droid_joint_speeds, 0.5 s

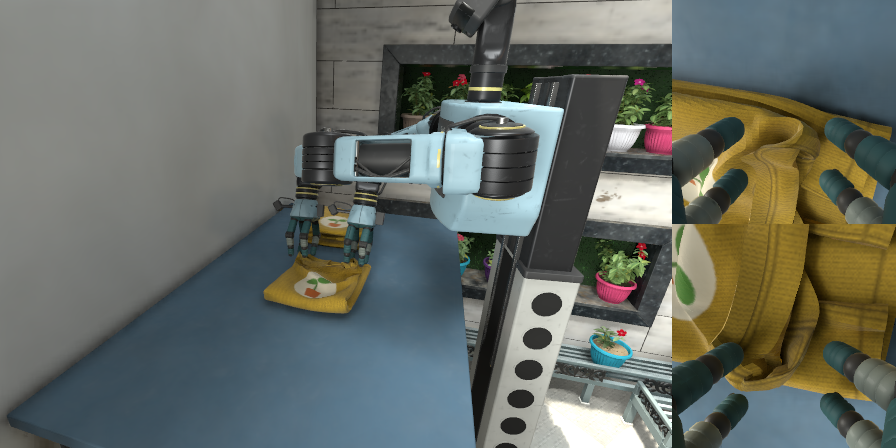R joints 62 45 -89 138 -123 73 10, 288 -28 57, 7 34 -94, -10 -93 -35, 47, tips 18 -32 131, 19 32 131, -19 32 131, -19 -32 131. L joints 86 -11 -105 65 -93 96 -21, 431 -48 56, 0 35 -94, -13 -93 -35, 48, tips 19 32 131, 19 -32 131, -19 -31 131, -19 32 131. Torso joints 655. Base. Camera 230 777 459, 13 -92 -36, -99 -15 2

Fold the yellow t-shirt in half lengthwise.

[0.01, -0.05, 0.02, -0.02, 0.01, 0.01, 0.02, 0.42, 0.000, -0.013, 0.000, 0.000, 0.012, 0.000, 0.000, 0.013, 0.000, 0.000, -0.013, 0.000, 0.02, 0.05, 0.00, 0.06, 0.00, 0.01, 0.01, 0.42, 0.000, 0.011, 0.000, 0.000, -0.013, 0.000, 0.000, -0.013, 0.000, 0.000, 0.013, 0.000, 0.000, 0.000, 0.000, 0.000]
